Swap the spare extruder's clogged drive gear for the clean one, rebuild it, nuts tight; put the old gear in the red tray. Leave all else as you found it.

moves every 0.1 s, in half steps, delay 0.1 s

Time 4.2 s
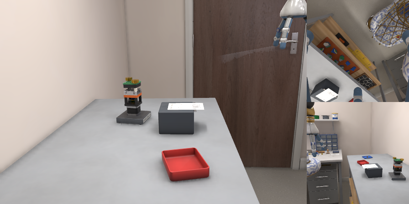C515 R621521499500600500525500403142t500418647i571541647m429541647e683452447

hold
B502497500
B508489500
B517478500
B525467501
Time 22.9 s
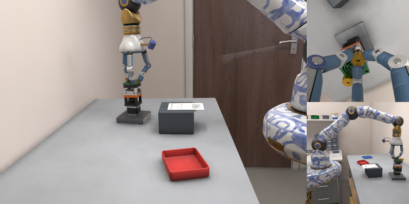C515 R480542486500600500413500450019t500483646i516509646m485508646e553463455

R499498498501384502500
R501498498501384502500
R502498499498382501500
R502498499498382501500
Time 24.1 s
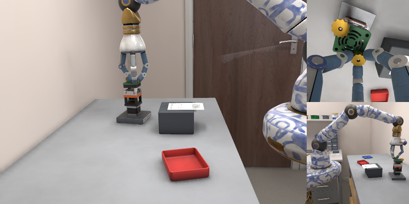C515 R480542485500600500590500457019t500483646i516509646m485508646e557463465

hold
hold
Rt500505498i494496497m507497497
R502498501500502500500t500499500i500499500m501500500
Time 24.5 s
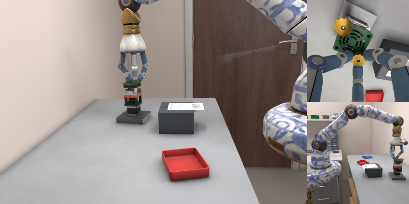C515 R480542485500600500592500460019t500483646i516509646m485508647e557464465

R502498501500506500500i501500500m499500500
R500500500500514500500t500499500i501501500m499501500
R500500500500534500500t500499500i502501500m499501500
R500500500500556500500t500498500i503502500m499502500
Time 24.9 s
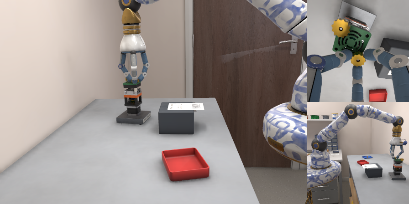C515 R480541486500600500586500449024t500481646i518510647m483510647e557463464

R500500500500578500500t500495500i503502500m495503499
R499500498501594498500t500496500m496502499
R499498498501608498500
R499498498500616500500t500499500
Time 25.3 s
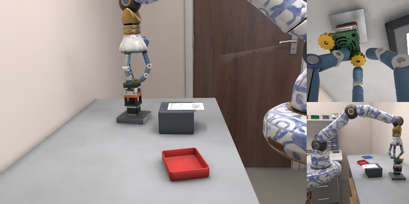C515 R480541485500600500535500406032t500476647i521512647m479512646e555463461

R500500500500618500500
R500500500501618498500
R500500500501618498500
R500500500500618500500
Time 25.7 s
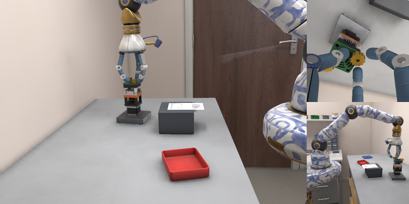C515 R480541485500600500451500413032t500476647i521512647m479512646e554463457

R500500500500618500500
R500500500499618498500
R500500500501618498500
R500498500502618499500
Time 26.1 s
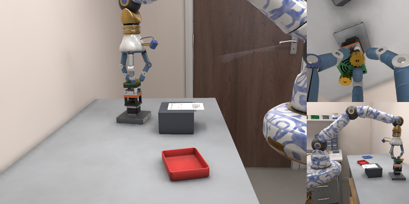C515 R480541486500600500402500482032t500476647i521512647m479512646e552464452

R500500500502618499500
R500500500500618500500
R500500500500618500500e488510474
R502500499500618500500
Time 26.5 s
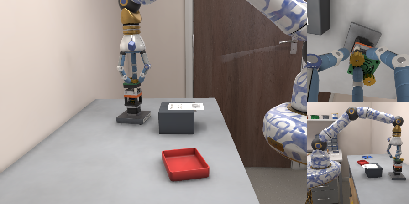C515 R480541485500600500417500555033t500476647i521512647m479512646e551465449

R500500500500618500500
R500500500499618498500
R500500500501618498500
R500498500502618499500
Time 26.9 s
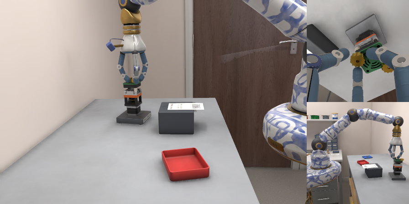C515 R480541486500600500500500600033t500476647i521512647m479512646e548467443

R500500500502618499500
R500500500500618500500
R500500500500618500500
R500500500502618499500
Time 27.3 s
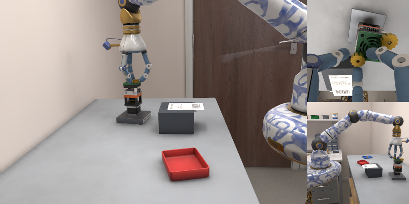C515 R480541485500600500577500564033t500476647i521512647m479512646e546470440

R500500500502618499500e487518477
R499500498500616500500
R499500498500608500500
R501500502502594499500
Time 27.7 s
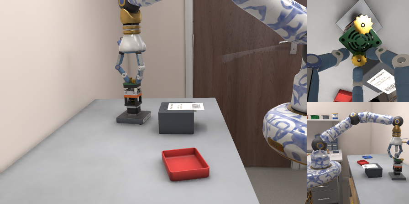C515 R480542485500600500599500485033t500476647i521512647m479512646e544473436

R500500500500572500500
R500500500500550500500
R500500500500526500500
hold
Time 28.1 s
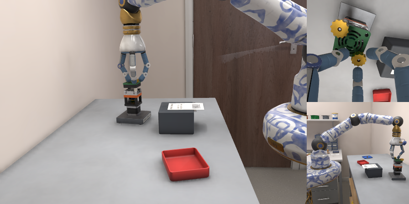C515 R480542485500600500585500447033t500476647i521512647m479512646e543475434

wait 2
Rt500505500i496498500m504498500
hold
R502498501499498498500t500505500i496498500m504498500
Rt500505500i495497500m504498500
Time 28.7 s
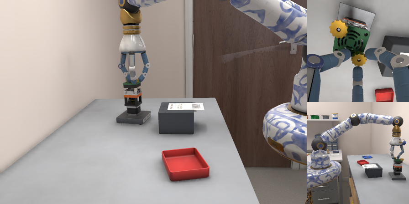C515 R480541485500600500585500448025t500480647i518510647m481510646e543475434

R500500500500498500500t500505500i500500499m504498500
R500500500500496500500t500499500i501501500m504498500
R500500500500488500500t500503499i495497498m503498499
R500500500500476500500t500507496i490494496m507496496
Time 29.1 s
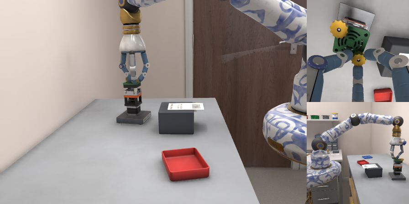C515 R480541485500600500587500450022t500481647i518510647m484509647e543474435

R500500500500458500500t500510496i488493495m509495495
R500500500500442500500
R500500500500422500500i491492495
R500500500498406501500m510496495e507490508
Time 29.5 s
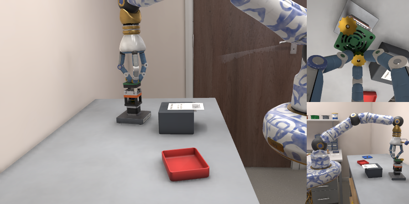C515 R480542486500600500599500483019t500483646i515511647m484508646e544473436

R500498500498394501500i490491494m511495494
R500500500499388502500t500510496i488490494m513494494
R500498500501384502500t500511495i487489493m514494493
R500498500500382500500
